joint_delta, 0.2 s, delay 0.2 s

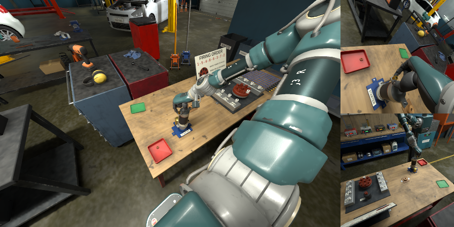R joints -16 123 -26 118 -8 10 104, 412 -352 1059, -1 1 -100, 86 52 -1, 2, tips 14 34 124, 17 57 125, 7 45 63, -10 42 56, -22 42 51. Torso joints 833. Base. Head -38 50. Camera 113 -54 1550, 50 -39 -77, -62 -79 0

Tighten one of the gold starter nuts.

R401615579644823062738498t503511497i501489496m500500500r500500500l500500500 B500500500 E501500
